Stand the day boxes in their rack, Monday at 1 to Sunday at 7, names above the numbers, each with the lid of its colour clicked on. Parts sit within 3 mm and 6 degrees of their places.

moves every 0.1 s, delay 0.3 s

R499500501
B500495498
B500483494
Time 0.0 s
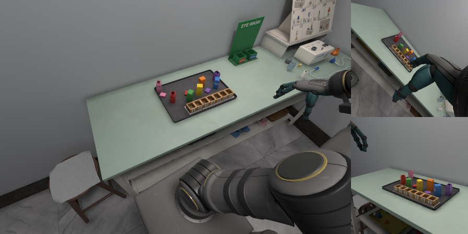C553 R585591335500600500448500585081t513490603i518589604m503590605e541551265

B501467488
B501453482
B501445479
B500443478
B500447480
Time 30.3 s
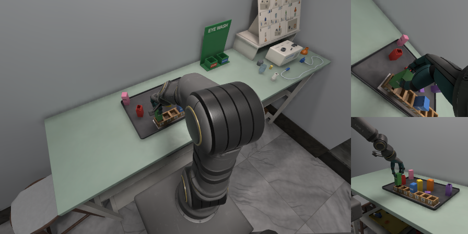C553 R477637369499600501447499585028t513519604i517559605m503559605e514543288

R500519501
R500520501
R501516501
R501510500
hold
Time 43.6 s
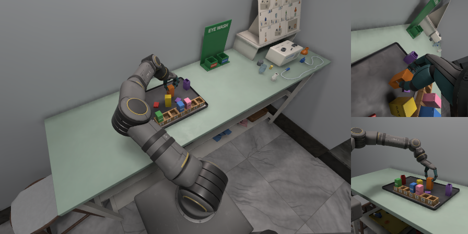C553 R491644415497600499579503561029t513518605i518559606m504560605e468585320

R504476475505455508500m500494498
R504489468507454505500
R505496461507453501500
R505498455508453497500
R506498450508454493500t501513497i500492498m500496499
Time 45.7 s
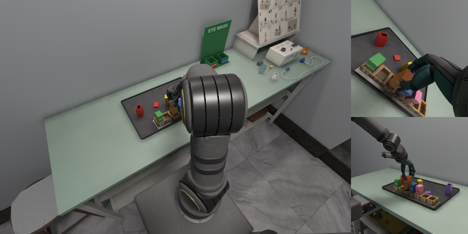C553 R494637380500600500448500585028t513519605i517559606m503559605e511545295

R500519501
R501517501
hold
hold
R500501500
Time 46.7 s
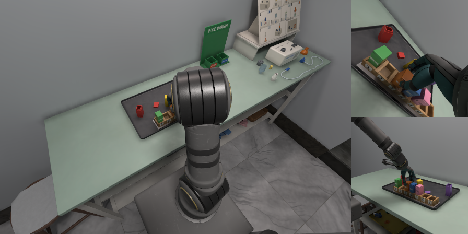C553 R495645380499600501445499584028t513519605i517559606m503559605e508546301

Rt500499500i500501500m500501500
R500500500t500498500i500502500m500502500
R500496500t500498500i500503500m500503500
R499488501500499500500t500496500i500505500m500505500
R498482502500498500500t500497500
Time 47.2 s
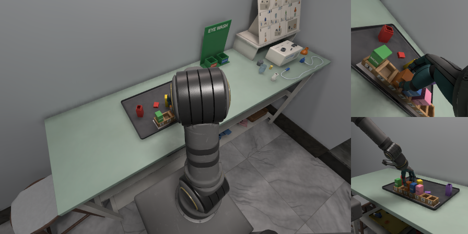C553 R495646380500600501445499584031t513517605i517560606m503560606e507547301

R493481506500492500500t500499500m500502500
R487484511500486500500i500500499
R478491518500476499500e481509521
R471496523499468500500
R465499527499462500500
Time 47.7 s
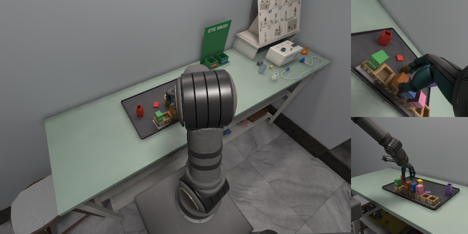C553 R493640381499600501441499581039t513514605i517565606m503565606e509546299

R464501529499461500500
R464506528500462500500
R467515525500465500500
R474528520500472501500
R482538514500480501500
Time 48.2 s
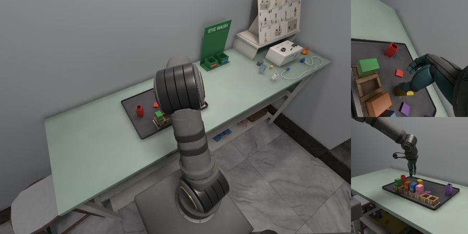C553 R480639391500600500410500544038t513514605i517565605m503565606e499553312

R491537508
R496529503501496500500
R499516501501499500500
R500507500
hold
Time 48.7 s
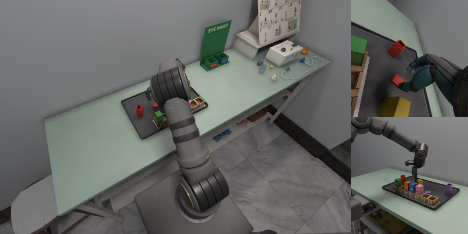C553 R471651398500600499401500511038t513514605i517565605m503565606e495567328

R501500500
hold
R501501500
R501507500
R501515500
R500518501
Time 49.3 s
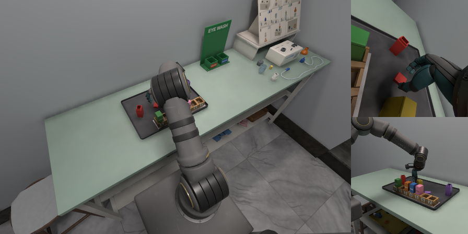C553 R471654398500600500401500511038t513514605i517565605m503565606e494569330

R500517501
R500511500
hold
hold
hold
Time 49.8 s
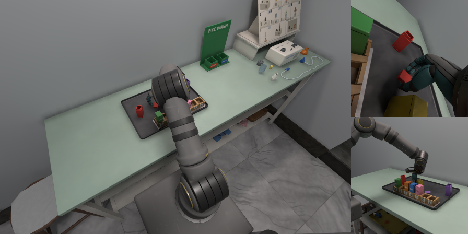C553 R471660398500600500401500511038t513514605i517565605m503565606e494571332

R500500500t500504500i500498501m500497500
R500501500t500506500i500493501m500491500
R500500500t500506499i500489500e496502499
Rt500506500i500493500
Rt500505500i500495500m500496500
Rt500503499i500497499m500498499
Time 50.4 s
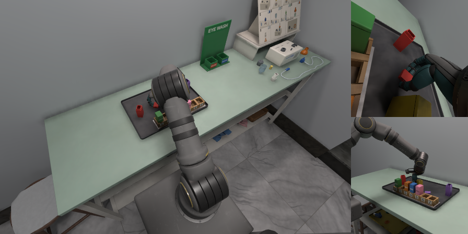C553 R471661398500600500401500511030t513517605i517561606m503560606e494572332

R501492500t501510497i500492497m501496498
R500481500t501514496i500490497m501495498
R497462498500500499500t501518495i500489497m500495498
R492449494501500497500t502519494i499488496m500494498
R479449484504499494500t502520494i499487496m500493498
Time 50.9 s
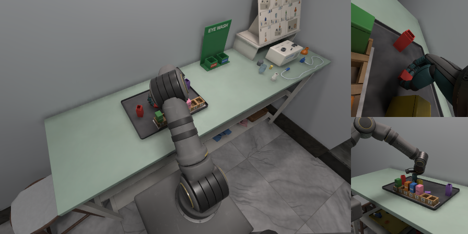C553 R471660398500600500401500511022t513520604i518555605m504555605e493572332

R468459473506497490500i499486496
R456477464508496487500
R453491462509497486500
R460503468508498489500t502518495i500488496e484488467
R472508477506498492500t502517495i500489496m500494498
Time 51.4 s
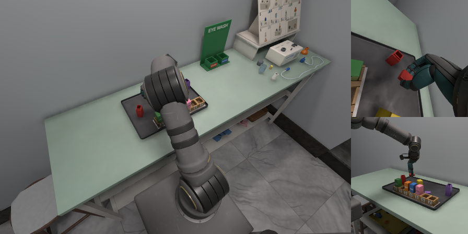C553 R464642392508600505401508509021t513521604i517554605m503555605e492561321

R485508488t502515496i500490497m500495498
Rt502514496
R499501499i499491497
hold
hold
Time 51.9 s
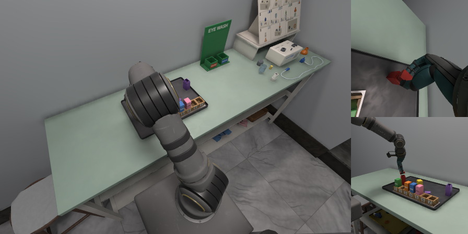C553 R451643381521597515402520507021t513521604i518554606m503555605e487556309

R500504501499499500500t501516496i499489497
R499507501499498499500t501518495
R499507502i500488496
R500504502
R503501503t501517495
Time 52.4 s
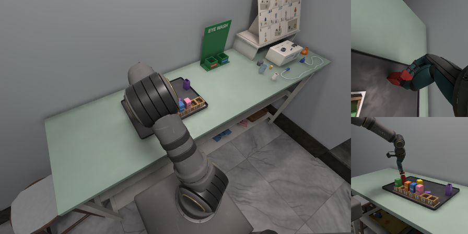C553 R451643381521597514402520507021t513521604i517554605m503555605e486556309

R505500504499500501500i499489496
R505501504497500505500
R505502504494500509500
R505503504491500513500
R505503504490500514500
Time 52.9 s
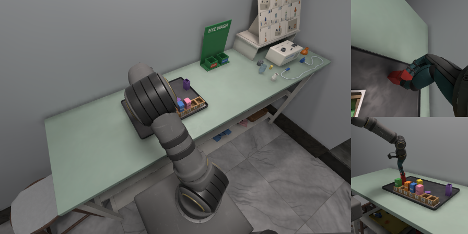C553 R451645382521597514402521505021t513521604i518554605m503555605e486558310

R503504503491500512500
R502505501493500510500
hold
hold
Rt502519494i500488496m500494498
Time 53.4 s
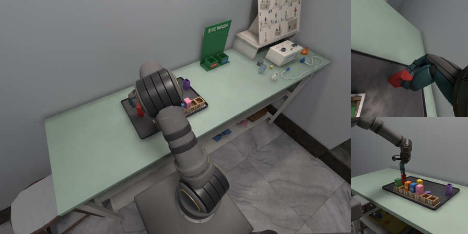C553 R452646383504600502400504504021t513521604i517554605m503555605e489560317

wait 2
R500504500
R500506500
R500508500
R500509500
R500509500
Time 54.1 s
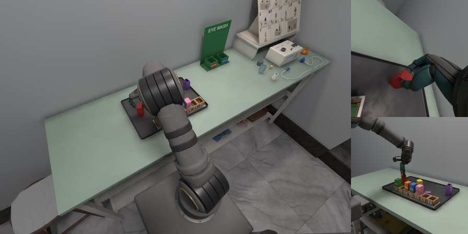C553 R452647383500600500400500504021t513521604i518554605m503555605e490561319

R500508500i499488496
R500502500t502521494
R500496500
R500488500
R500482500
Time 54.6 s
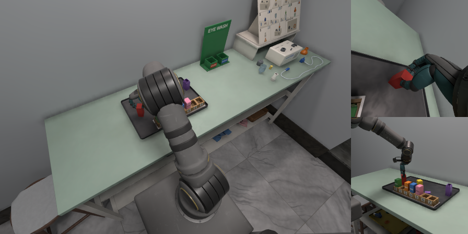C553 R452648383500600500400500504021t513520604i518554605m503554605e489561319

R500478500t502519494
R501481500
R501487500t502518495i500488496m501495498
Rt502517495
Ri500489497
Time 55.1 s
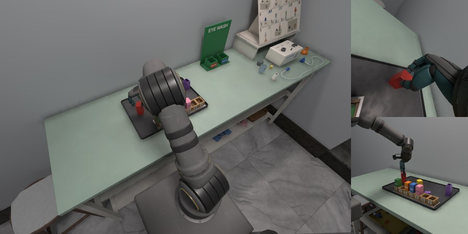C553 R452643383501600500400501504021t513521604i517554605m503555605e491559317

Rt502517496
hold
Rt502516496i499489497
R500502501t502515496i499490497m500495499
R500509501499500501500
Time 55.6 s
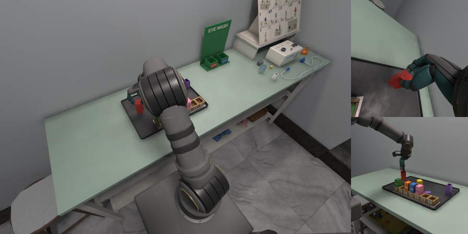C553 R452640383501600500400501504021t513521604i518554605m504555605e491558316

R501517502498500502500t502514496
R501521501e494510509
R501519501i499491497m500496498
R500512500
Rt501514496
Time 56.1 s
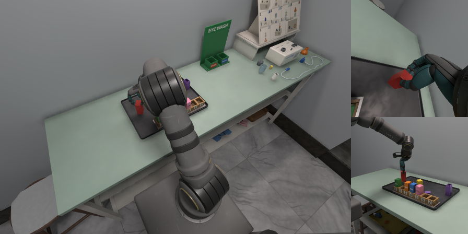C553 R452642383500600499400500504021t514521604i518554606m504555606e491559318

Rt501516496i500489497
Rt501517495i500488496m500495498
Rt501518495
Rt501514496i499491497m500496498
Rt500505499i500497499m500499500
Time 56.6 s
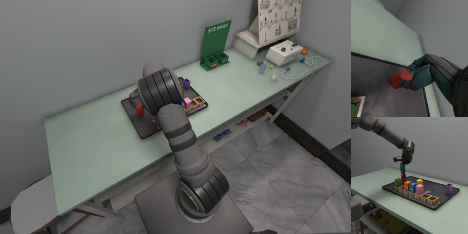C553 R452647383499600498400499504021t514521604i518555605m504555605e489561319

Rt500499500i500501500m500501500
Rt500499500i500501500m500501500
Rt500498500i500502500m500502500
Rt500498500i500502500m500503500
Rt500494500i500507500m500507500
Rt500495500
R500500500t499498500
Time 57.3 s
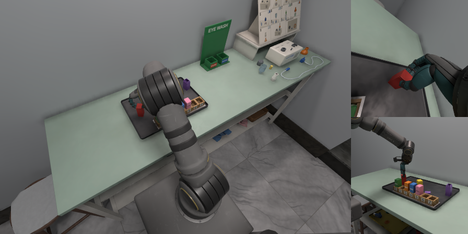C553 R452647383499600498400499504025t514519604i518557605m503556605e489561319

hold
R500499500
R501492501
R504484502500501500500
R512479506500503500500
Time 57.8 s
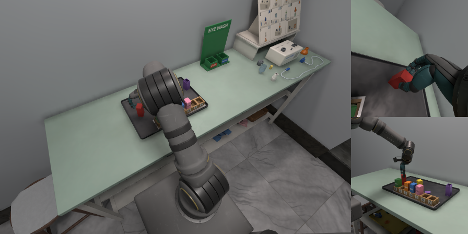C553 R452647383499600498400499504036t513515604i518563605m503563605e489561319

R523479511500506500500
R539486518500510500500
R551492524500514500500
R562498529500516499500
R566500531501517499500
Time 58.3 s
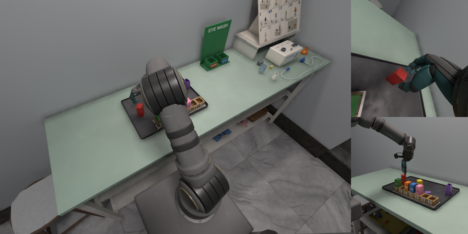C553 R457641385499600498400499508036t513515604i518564605m503563605e492559318

R568500532501518499500e514506515
R566501532501518499500e513509517
R559506528501516499500
R550514524501513499500
R534526516501509499500
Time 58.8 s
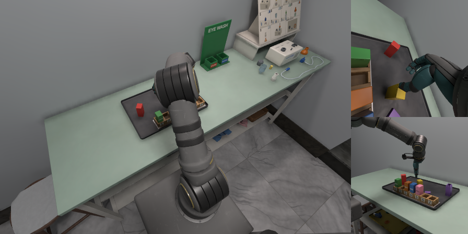C553 R483640398499600499405500532036t513515604i518564605m503563605e498560322

R521535510
R509534504
R504527502500501500500
R500515500
hold
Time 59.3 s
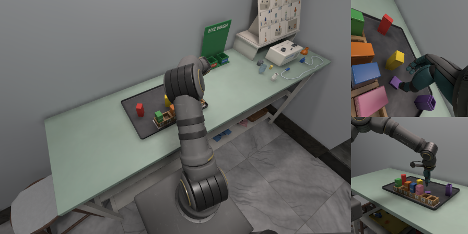C553 R500649406500600499411500546036t513515604i518564605m503563605e503566330

R500501500
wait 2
R500508500501500500500
R499515500
R500519500
R500517500
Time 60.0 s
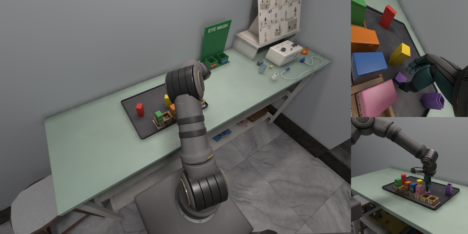C553 R501654406500600499411500546036t513515604i518564605m503563605e503568333

R500511500
hold
R500501500
hold
hold
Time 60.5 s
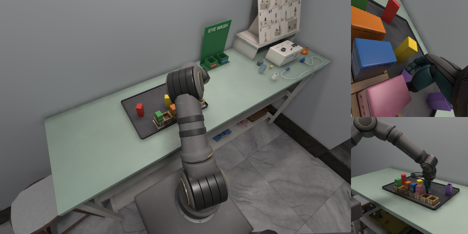C553 R501661406500600500411500546036t513515604i518564605m503563605e504571335

R500500500t500505500i500494500m500495500
R500501500
R500500500t500505500i500494500m500495500
Rt500504500i500494500m500495500
Rt500504500m500495500
R500499501500501500500t500501500i500498500m500499500
R501492502500505500500t500508498i500495498m500499499e495497497
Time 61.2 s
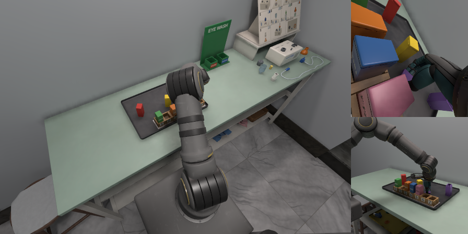C553 R500661406500600500411500546027t513519604i518558606m503559605e504571335

R502481505499510500500t501516495i499490496m500497498
R505464509498520499500t502520494i499488496m500494498
R507451514496529499500i499488496
R509452518495537499500t502519494i500486496m500493498
R511462520494543500500
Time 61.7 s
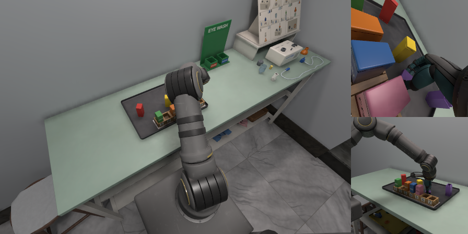C553 R501659407500600500414500551022t513521604i518555605m503556605e503570334

R512478522494545501500
R512489523495546501500e478508499
R512497522495546502500e476516504
R512500522495547503500
R512500521495547504500t502518495i499488496
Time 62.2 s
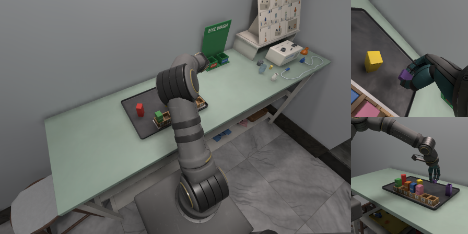C553 R505642414499600493451506587021t513522604i518555605m503556605e498564327

R512500521496547504500
R512500521496546504500
R512500521497546505500t502517495i499489496m501495498
R512500520498543505500
R511501517499539505500i499489497
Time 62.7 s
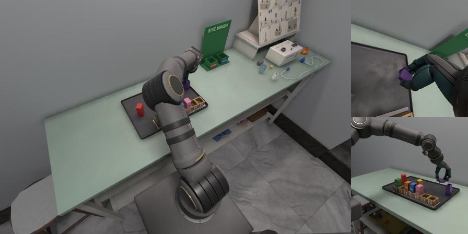C553 R510641423488599489517513598021t513522604i518555605m503556605e489573330

R508504513500530504500
R506507509500521503500t502519494i499488496m500494498
R503506505500512501500
hold
R500501500
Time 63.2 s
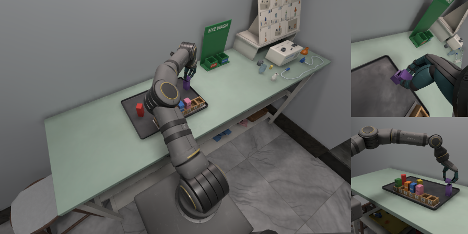C553 R514641431476597496568519571021t513522604i518555605m504556605e488585337

hold
hold
R501503501501499501500
R502506501e498505501
R501506501e498505501
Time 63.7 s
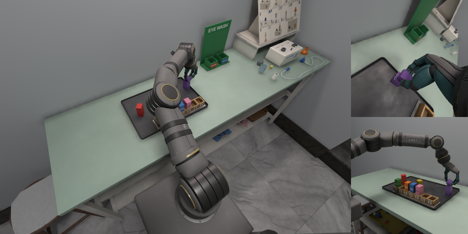C553 R515643432475597499575520563021t513522604i517555605m504556605e488588338

R499503501
R496501501
R494500501500500499500
R494500500501500495500
R494501500501500489500
